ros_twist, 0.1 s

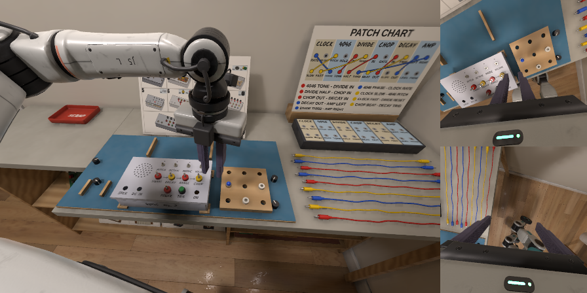R 300 -386 254, 0 0 -100, -94 -33 0, 128. L 390 120 123, -1 0 -100, -2 -100 0, 26. Base. Camera 148 24 457, 68 21 -70, 30 -95 0

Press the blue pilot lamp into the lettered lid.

right_twist: {linear: {x: 0.000, y: 0.000, z: 0.000}, angular: {x: 0.00, y: 0.00, z: 0.00}}
right_gripper: {position: 0.128}
left_twist: {linear: {x: 0.075, y: -0.102, z: -0.117}, angular: {x: 0.00, y: 0.00, z: 0.00}}
left_gripper: {position: 0.026}
cmd_vel: {linear: {x: 0.000, y: 0.000}, angular: {z: 0.00}}
